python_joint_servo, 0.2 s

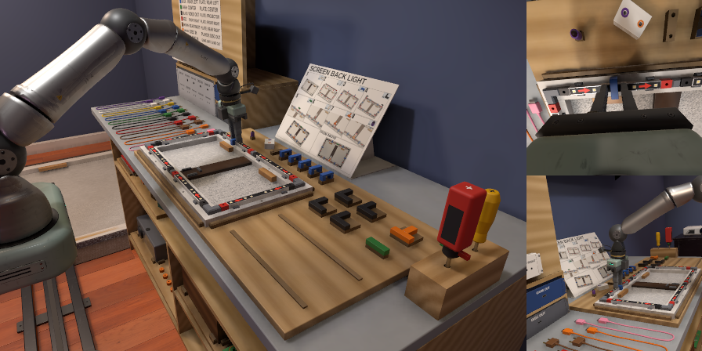R joints -21 53 -1 65 -2 55 21, 688 230 64, 12 0 -99, 0 -100 0, 24. Torso joints 453. Camera 133 -839 502, 47 76 -44, 85 -53 0
arm.servo_j([-0.361, 0.927, -0.015, 1.133, -0.033, 0.967, 0.367])
arm.gripper.move(0.024)
torso.move(0.453)

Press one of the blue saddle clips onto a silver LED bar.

arm.servo_j([-0.361, 0.926, -0.015, 1.129, -0.033, 0.971, 0.367])
